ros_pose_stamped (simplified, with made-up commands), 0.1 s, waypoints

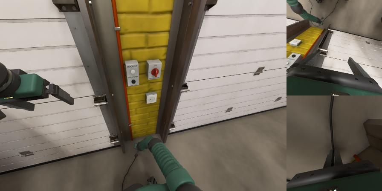R 572 -243 29, 35 -8 -93, 63 76 17, 6. L 479 110 942, 48 -13 -87, 26 97 0, 110. Base. Head -29 40. Camera 107 -41 1194, 67 -37 -65, -48 -88 0
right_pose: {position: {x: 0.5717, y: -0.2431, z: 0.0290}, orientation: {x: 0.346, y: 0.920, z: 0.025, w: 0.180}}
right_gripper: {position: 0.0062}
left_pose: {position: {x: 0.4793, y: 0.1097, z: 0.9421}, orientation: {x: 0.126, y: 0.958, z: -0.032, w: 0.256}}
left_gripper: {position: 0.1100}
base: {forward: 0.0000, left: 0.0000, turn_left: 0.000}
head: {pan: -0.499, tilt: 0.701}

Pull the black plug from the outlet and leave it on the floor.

right_pose: {position: {x: 0.5882, y: -0.2045, z: 0.0349}, orientation: {x: 0.342, y: 0.922, z: 0.029, w: 0.181}}
right_gripper: {position: 0.0000}
left_pose: {position: {x: 0.4792, y: 0.1096, z: 0.9421}, orientation: {x: 0.126, y: 0.958, z: -0.032, w: 0.256}}
base: {forward: 0.0000, left: -0.0002, turn_left: 0.001}
head: {pan: -0.505, tilt: 0.706}
